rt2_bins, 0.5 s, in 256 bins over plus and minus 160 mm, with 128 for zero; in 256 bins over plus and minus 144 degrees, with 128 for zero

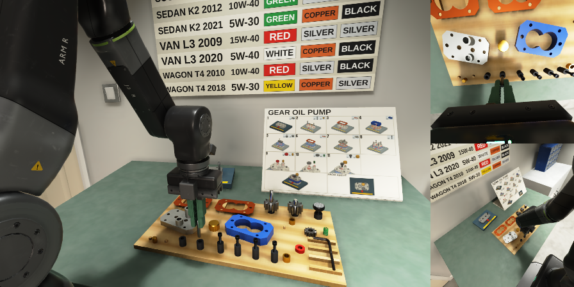R 371 -135 85, 0 0 -100, -6 -100 0, 6. Base. Camera -94 -308 410, 93 25 -28, 24 -97 -5

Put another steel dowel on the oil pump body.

0 189 150 172 128 128 129 254 128 128 128
